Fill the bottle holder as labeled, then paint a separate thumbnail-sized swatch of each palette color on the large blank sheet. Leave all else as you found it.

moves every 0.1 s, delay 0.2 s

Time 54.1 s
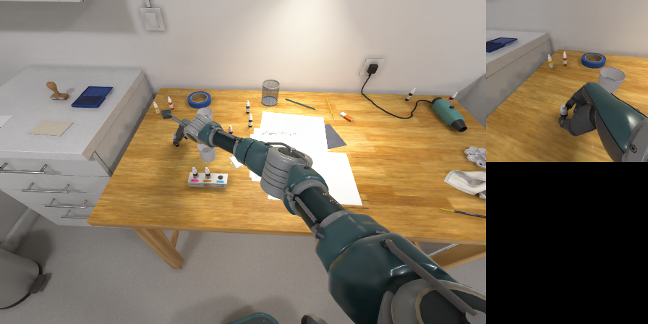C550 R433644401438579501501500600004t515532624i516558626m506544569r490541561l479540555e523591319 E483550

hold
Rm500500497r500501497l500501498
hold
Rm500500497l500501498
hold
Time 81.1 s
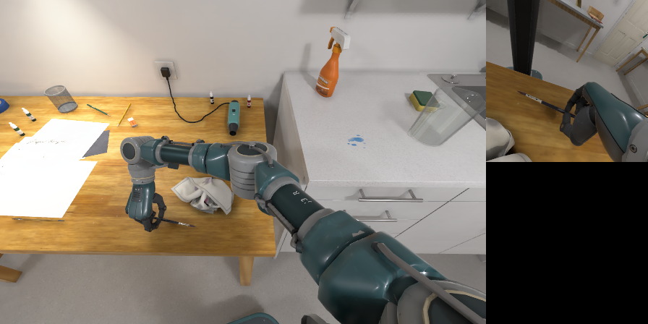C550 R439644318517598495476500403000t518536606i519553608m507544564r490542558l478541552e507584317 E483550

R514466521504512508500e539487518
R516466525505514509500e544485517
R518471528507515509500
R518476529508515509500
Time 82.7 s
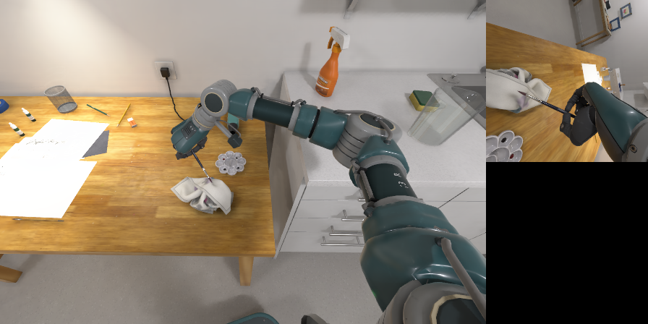C550 R463616363488588545412511454000t518536606i519553608m507544564r490542558l478541552e563573324 E483550

R515491526511515507500
R515491527511515507500
R515492527511514507500
R515494527512514507500
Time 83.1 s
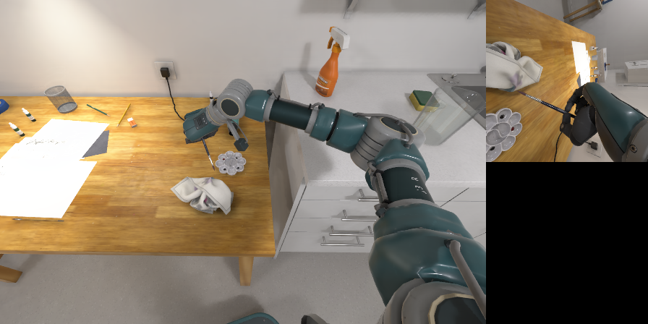C550 R469612375490579560404507474000t517536606i519553608m507544564r490542558l478541552e570574321 E483550

R516500527512515506500
R515507527512515505500
R513513525511514503500
R511518522510512502500
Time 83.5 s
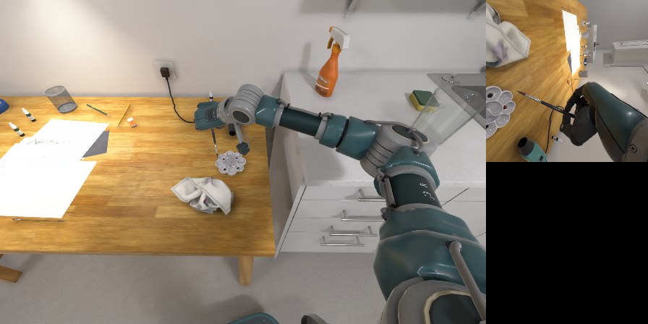C550 R476613387498568573400501495000t517536606i519553608m507544564r490542558l478541552e574577318 E483550

R509519517508510501500
R507518512507508500500
R504515508506506499500
R503512506504504499500
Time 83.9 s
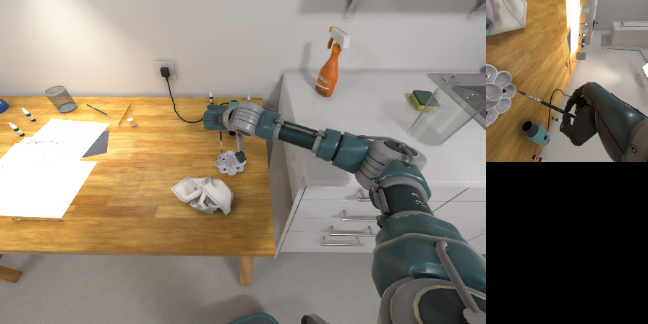C550 R480620394507560579400500509000t517536606i519553608m507544564r490542558l478541552e573585316 E483550

R502508504503503500500
hold
hold
R500499499
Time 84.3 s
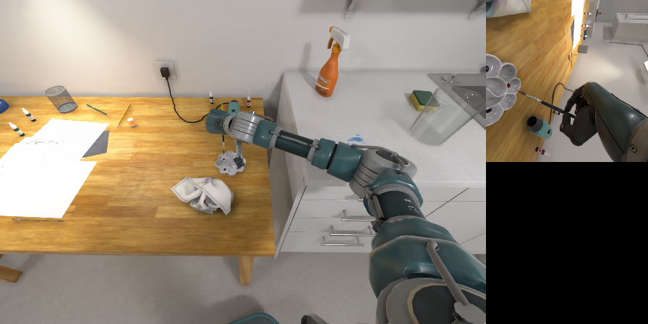C550 R481623396510558581401500512000t517536606i519553608m507544564r490542558l478541552e571589315 E483550

hold
R500500498
R499501493
R498503489
R498506490
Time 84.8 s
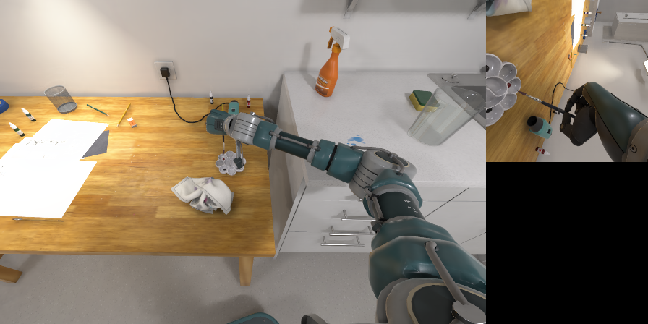C550 R481623396510558581401500512000t517536606i519553608m507544564r490542558l478541552e572590314 E483550

R499507495
R499506499
R500503501
R500501501
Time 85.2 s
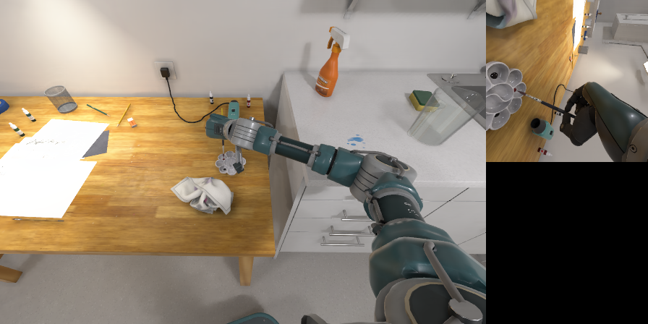C550 R481626394510558581401500512000t517536606i519553608m507544564r490542558l478541552e572592313 E483550

hold
Rt501504498
hold
hold
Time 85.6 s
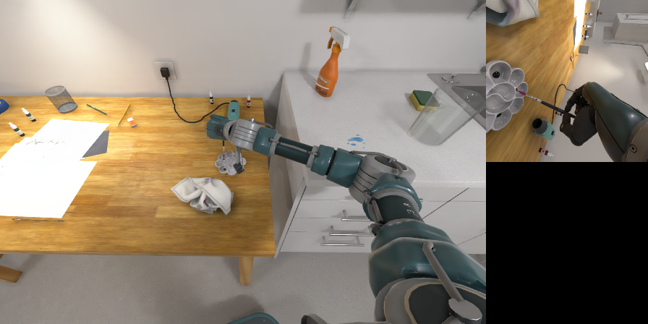C550 R481626394510558581401500512000t517536606i519553608m507544564r490542558l478541552e572592313 E483550

hold
hold
R498499498
hold
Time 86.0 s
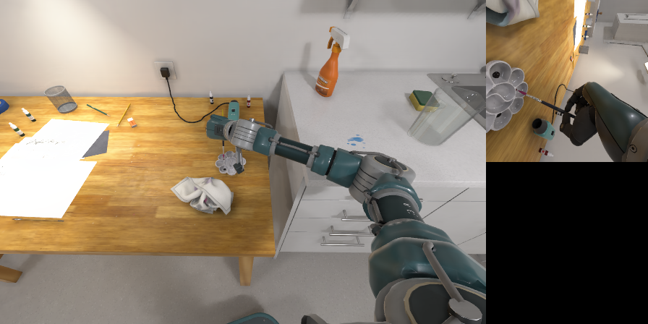C550 R481626394510558581401500512000t518536606i519553608m507544564r490542558l478541552e572592313 E483550

hold
hold
hold
R500499499
R500494500
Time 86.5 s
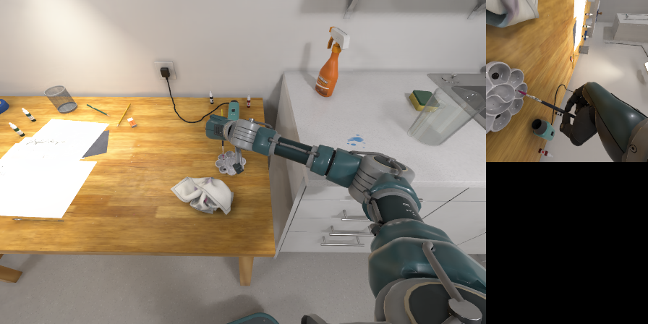C550 R480626394510558581401500512000t518536606i519553608m507544564r490542558l478541552e572592313 E483550

R500489502
R500484502
R499483502e501487506
R499481501
R499481500
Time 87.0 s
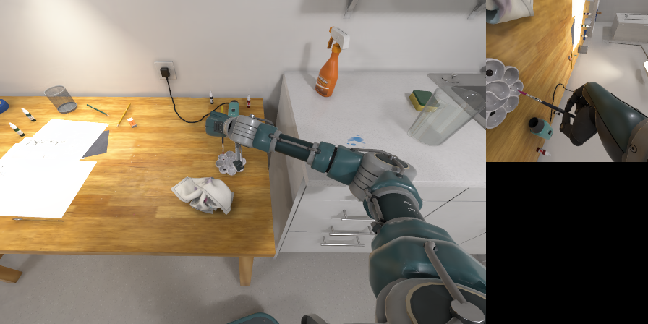C550 R481621395510558581401500512000t518536606i519553608m507544564r490542558l478541552e572589315 E483550

R499482498
R499484498
R500490499
hold
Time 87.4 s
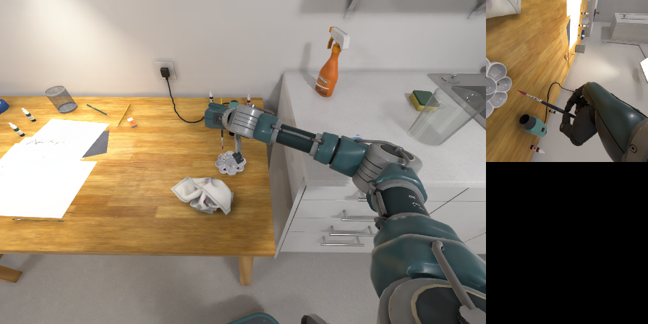C550 R480614395510558581401500512000t518536606i519553608m507544564r490542558l478541552e573585316 E483550

hold
hold
B500501500
B502505499
B504511499
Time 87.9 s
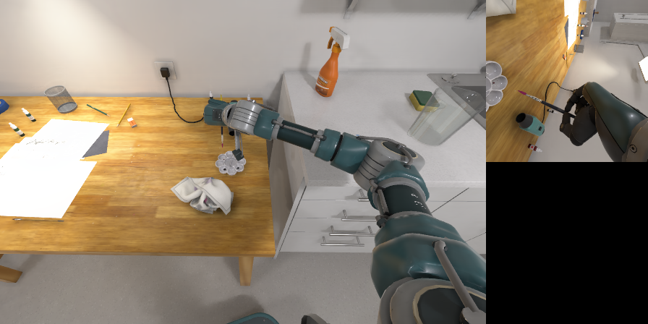C550 R481613395510558581401500512000t518536606i519553608m507544564r490542558l478541552e573584317 E483550

B507518498
B509524497
B512530496
B514535496
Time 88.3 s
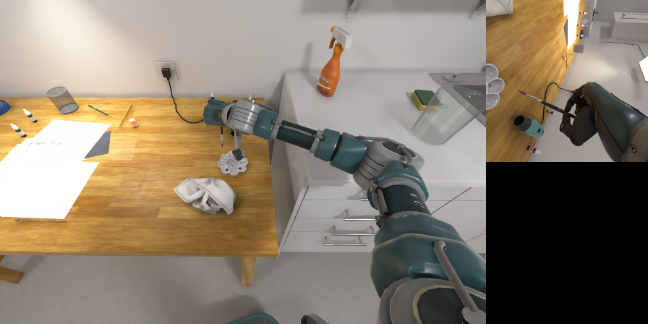C550 R480613395510558581401500512000t518536606i519553608m507544564r490542558l478541552e570584317 E483550

B516540495
B517545495
B519549494
R499499498 B521554494
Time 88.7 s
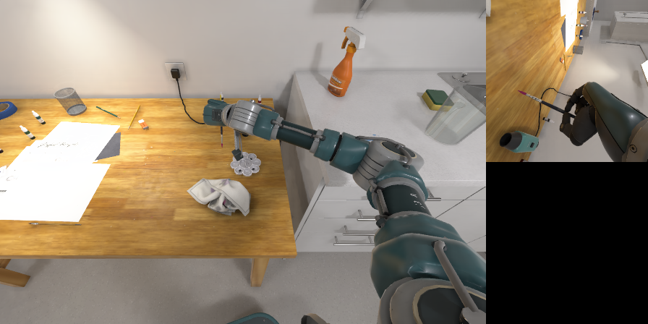C550 R480613395510558581401500512000t518536606i519553608m507544564r490542558l478541552e570584317 E483550

B523558493
B524562492
B525565492
B526567492
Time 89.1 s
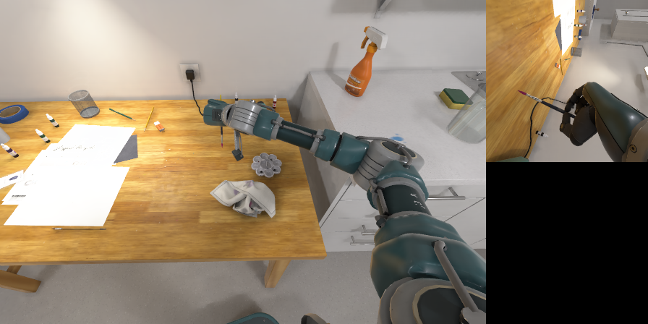C550 R480613395510558581401500512000t518536606i519553608m507544564r490542558l478541552e569584317 E483550

B527569492
B528571491
B529573491
B529574491
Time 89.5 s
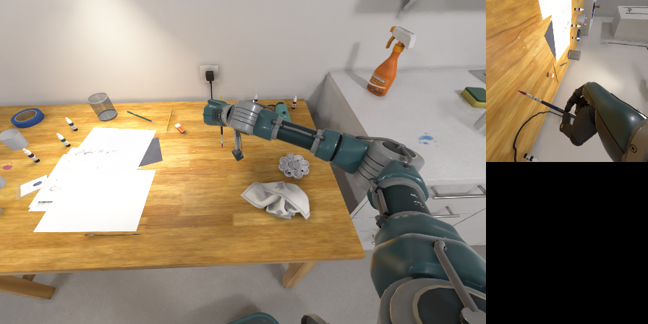C550 R480613395510558581401500512000t518536606i519553608m507544564r490542558l478541552e572584317 E483550

B529574491
B529573491
B529572491
B528571491
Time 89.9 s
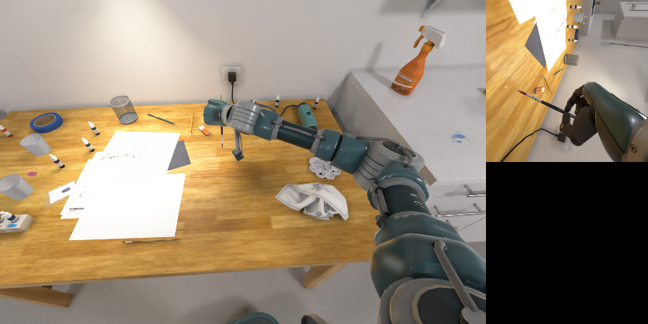C550 R481613395510558581401500512000t518536606i519553608m507544564r490542558l478541552e573584317 E483550

B527570491
B526567492
B525564492
B524561493
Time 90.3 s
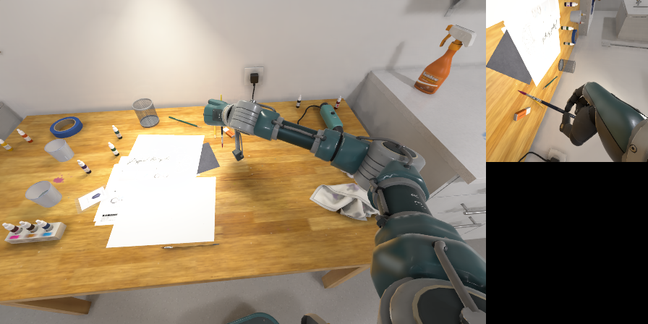C550 R481613395510558581401500512000t518536606i519553608m507544564r490542558l478541552e570584317 E483550

B522558493
B521553494
B519549494
B517544494
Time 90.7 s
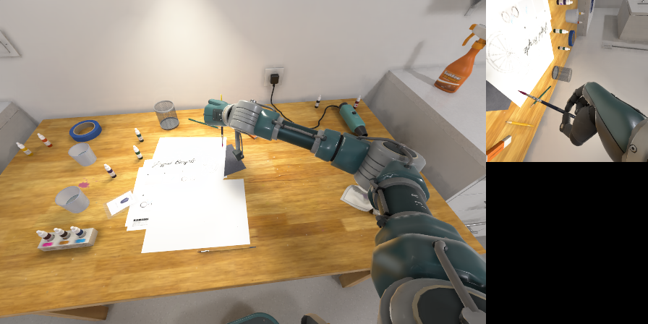C550 R481613395510558581401500512000t518536606i519553608m507544564r490542558l478541552e571584316 E483550

B515539495
B513534496
B511528497
B509522497
